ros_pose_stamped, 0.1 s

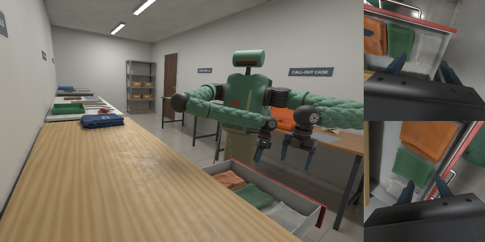R 498 177 856, 27 -13 -95, -95 -18 -25, 54. L 627 332 941, 0 -1 -100, 47 88 -1, 87. Base. Camera 1466 208 1264, -86 -45 -24, -48 88 6
right_pose: {position: {x: 0.4981, y: 0.1772, z: 0.8563}, orientation: {x: -0.754, y: 0.639, z: -0.147, w: 0.041}}
right_gripper: {position: 0.0540}
left_pose: {position: {x: 0.6269, y: 0.3323, z: 0.9407}, orientation: {x: 0.243, y: 0.970, z: -0.003, w: 0.001}}
left_gripper: {position: 0.0865}
base: {forward: 0.0000, left: 0.0000, turn_left: 0.000}

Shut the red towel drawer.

right_pose: {position: {x: 0.4664, y: 0.1906, z: 0.8508}, orientation: {x: -0.707, y: 0.687, z: -0.160, w: 0.054}}
right_gripper: {position: 0.0510}
left_pose: {position: {x: 0.6312, y: 0.3358, z: 0.9499}, orientation: {x: 0.243, y: 0.970, z: -0.004, w: 0.001}}
left_gripper: {position: 0.0895}
base: {forward: 0.0000, left: -0.0001, turn_left: 0.000}
